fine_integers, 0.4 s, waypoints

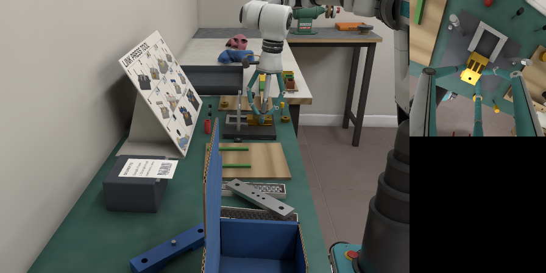R 401 -156 36, 10 0 -100, 0 -100 0, 35, tips 0 -36 199, 12 10 196, -17 12 197. Base. Camera 409 926 480, 14 -89 -43, -99 -15 -2
40086,-15565,3597,-31344,33,-1555,3545,0,-3603,19860,1178,1042,19566,-1706,1159,19695,0,0,0

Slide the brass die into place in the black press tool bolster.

41117,-15545,3582,-31325,52,-1559,2006,0,-984,19172,1572,-445,19369,-1956,-421,19489,-2,10,0
